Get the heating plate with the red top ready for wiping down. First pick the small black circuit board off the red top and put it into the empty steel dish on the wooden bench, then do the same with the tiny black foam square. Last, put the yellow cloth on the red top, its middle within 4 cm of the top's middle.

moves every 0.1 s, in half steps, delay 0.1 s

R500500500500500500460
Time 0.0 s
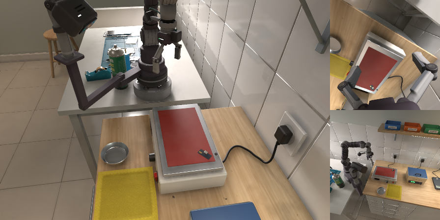C541 R504580390500600500560500580092e492536436

R504498481490510497460
R512496455473528491460
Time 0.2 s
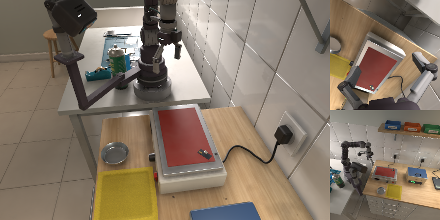C541 R504580389500600499561501579092e492536436

R519490428458548482500
R523482409447566473460
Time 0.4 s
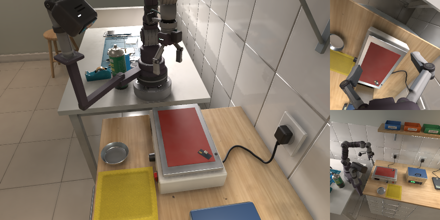C541 R506580384504599487571506570081e492536436

R524472403444576463460
R523464405445582455465
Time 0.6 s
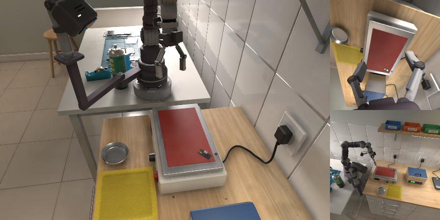C541 R508578375508595470585509552064e492536436

R522460415452582447500
R520458424460582440500
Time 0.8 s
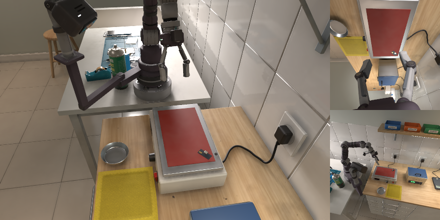C541 R510574368512588453596502528045e491536436

R519460434469580433500
R518462442477578428500
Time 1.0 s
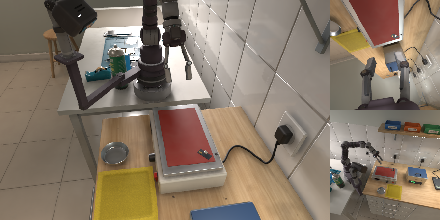C541 R511571361515580441599485505038e491537435

R517468450484576423500
R518476456492574418500
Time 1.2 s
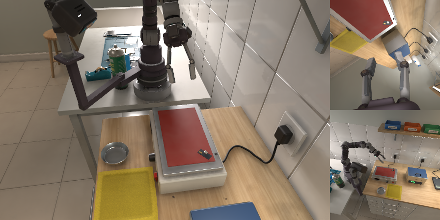C541 R513568357518572433591463484038e491537434

R518486460500570416500
R518496462507566415500
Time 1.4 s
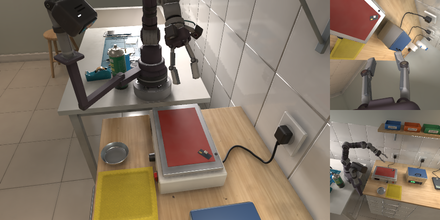C541 R514567353520567429574441466038e491537433

R518506464515564414500
R521516466521562413500
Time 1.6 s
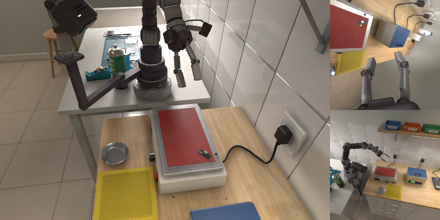C541 R516567350523564427549427452038e490539430

R523528468527560413500
R525538467532558414500
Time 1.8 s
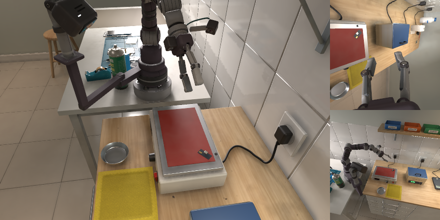C541 R518569347527563427518423439038e490540427

R525550467538558416500
R527560465544556417500
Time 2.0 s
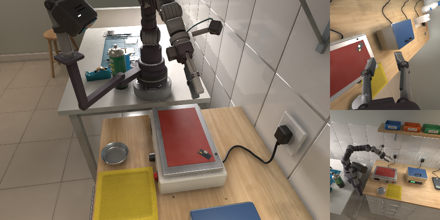C541 R520573344530564429488429431038e489543422

R527572467548554419500
R527584471552552420500
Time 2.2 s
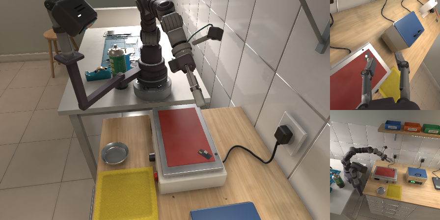C541 R523579341535566433460446426038e489547417

R524598476553548428500
R522612478552542436500
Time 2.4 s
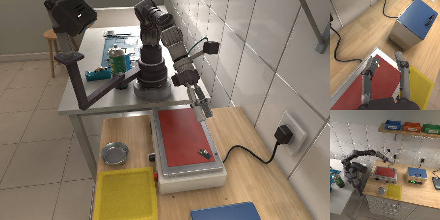C541 R525587339541567438439470427038e488553412

R518610482541532452500
R515596486525520469500
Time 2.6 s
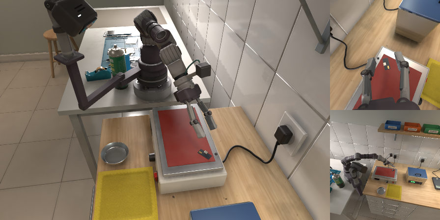C541 R527597337546569443428492431038e488560408

R509566493511510485500
hold
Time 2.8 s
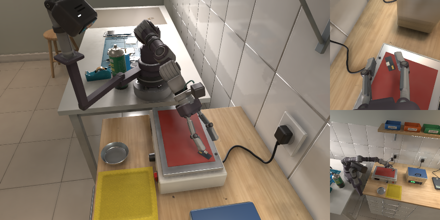C541 R528604336548568445425499434038e488564406

R502512500
hold
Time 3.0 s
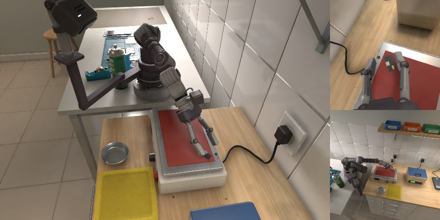C541 R528606336548568445424500434038e488564406

hold
R500500500500500500482
R498502500500498500500
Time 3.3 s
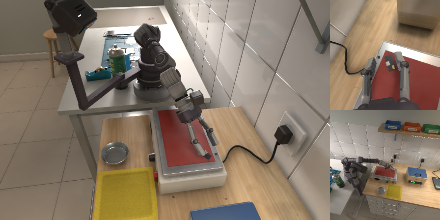C541 R528606336548568445425500434038e488565406

R496506500
R496510500500496500500
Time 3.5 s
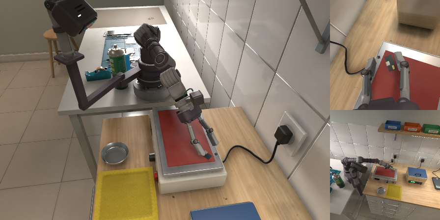C541 R528606336548568445425500434035e488565406

R496514500
R496514500
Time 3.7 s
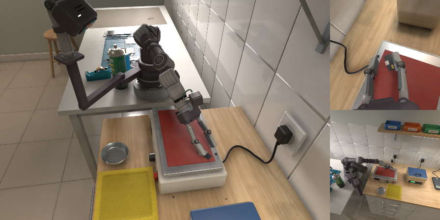C541 R528607336549568445426500433021e487565405

R498512500502498500500
R498510500
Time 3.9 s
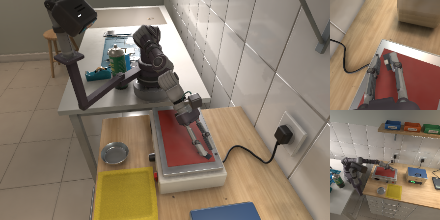C541 R527608336549568446426500433020e487566405

R500510500
R500508500500500500500
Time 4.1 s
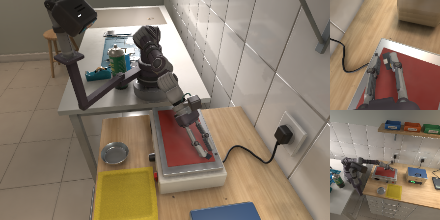C541 R527609336550568446426500432020e487566405

R500500500
hold
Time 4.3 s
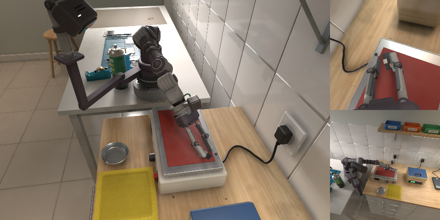C541 R527609336550568446426500432020e487566405

hold
hold
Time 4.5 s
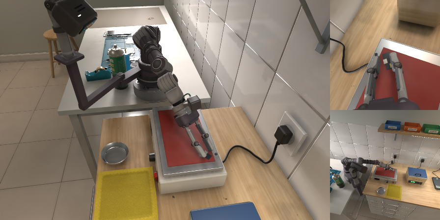C541 R527609336549568446426500433020e487566405

hold
hold
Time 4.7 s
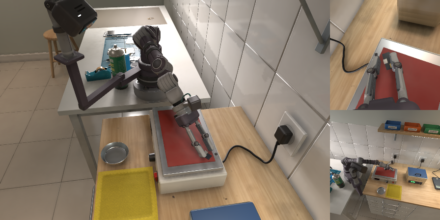C541 R527609336549568446426500433020e487566405

R500500500500500500480
hold
hold
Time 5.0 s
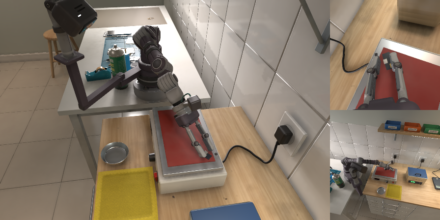C541 R527609336549568446426500433019e487566405

hold
hold
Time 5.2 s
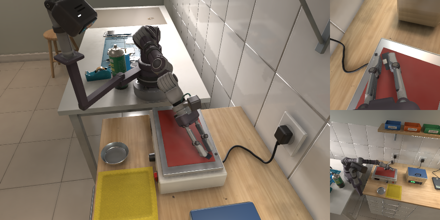C541 R527609336549568446426500433008e487566405

hold
hold
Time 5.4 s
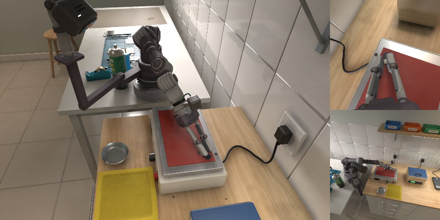C541 R527609336549568446426500433008e487566405

hold
hold
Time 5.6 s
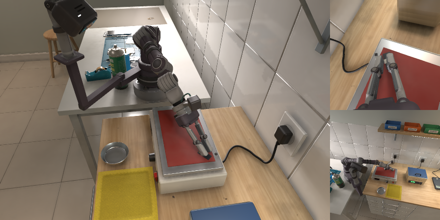C541 R527609336549568446426500433007e487566405

hold
R479480506500504500500
R451460511500512500500
R415456519500526500500e460430538
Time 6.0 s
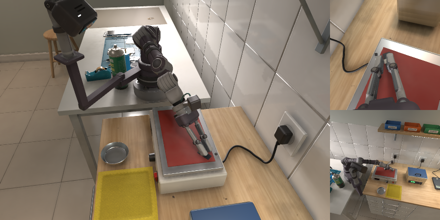C541 R525607337549568446425500434007e484563406

R390468523500538502500e473418551
R370484529500550500500e490420557
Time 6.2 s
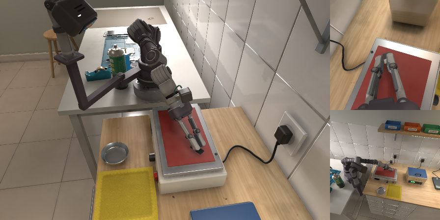C541 R518603338544568441420500440007e481556411

R360494530500558498500e497434555
R356498531500562498500e501450546
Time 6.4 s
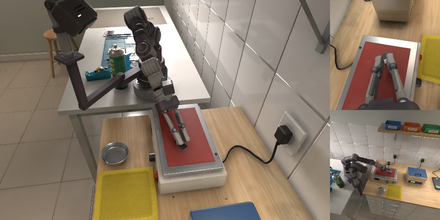C541 R506602341534568435412499452007e481550416

R358504530500562500500e504466536
R362518530502558500500e504480520
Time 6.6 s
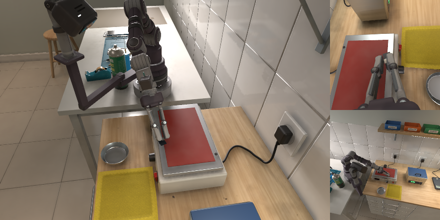C541 R494602343522568430405500470007e481546419

R370538527500550500500e502498502
R390564523500538502500e498518480
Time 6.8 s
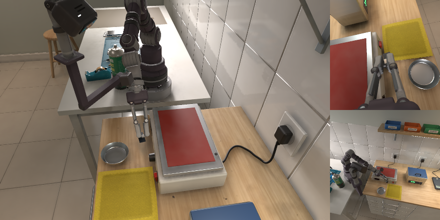C541 R482603346510568428401501487007e481546420

R413582517500524502500e496534464
R441582512e496542460
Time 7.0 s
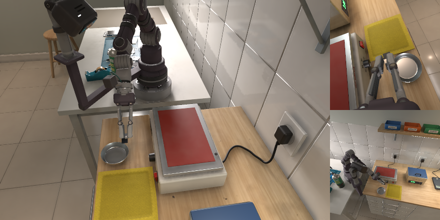C541 R472609348502568427400500498007e480548417

R461568508e496540464
R480544504
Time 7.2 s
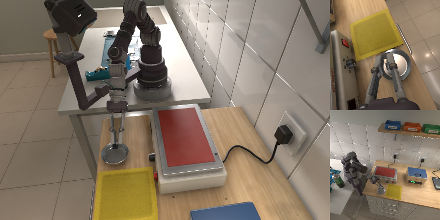C541 R467616349500568427400500501007e480552414

hold
hold
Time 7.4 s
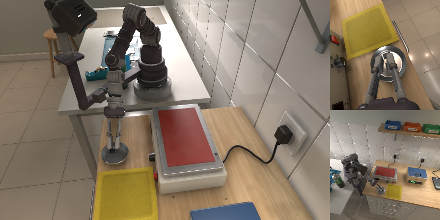C541 R465620349500568427400500501007e480554413

hold
hold
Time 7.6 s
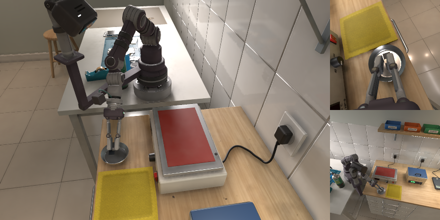C541 R465620349500568427400500500007e480554413

R500510502
R500520502
R500528502e505518487
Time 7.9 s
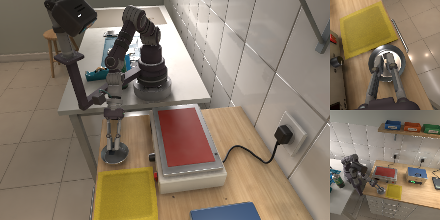C541 R465621349500568427400500500007e480555412

R500526502e507518485
R498522502
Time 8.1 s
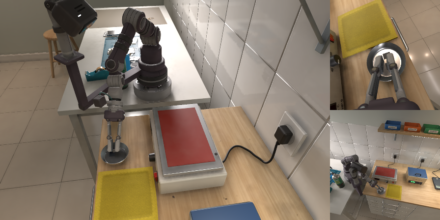C541 R465624349500568427400500501007e480556411

R498514500
R500508500
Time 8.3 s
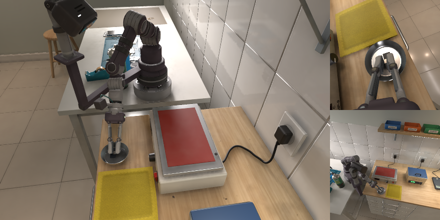C541 R465626350500568427400500500007e480557410

R500504500500500500510
R500502500500500500508
